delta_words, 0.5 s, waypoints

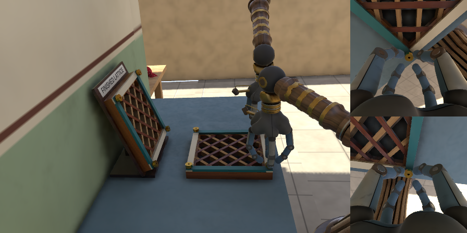R 305 631 1242, 0 100 0, 71 0 71, 36, tips 0 -28 179, 28 0 179, 0 28 179, -28 0 179. L 263 631 966, 0 100 0, 16 0 99, 36, tips 0 28 179, 28 0 179, 0 -28 179, -28 0 179. Base. Camera 713, -4 42 91, 100 9 0

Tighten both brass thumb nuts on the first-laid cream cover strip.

R down 22 away 1 cw 1 close 18t500510500i490500500m500491500r509500500 L down 22 away 1 cw 1 close 18t500492500i491500500m500510500r510500500 B500500500
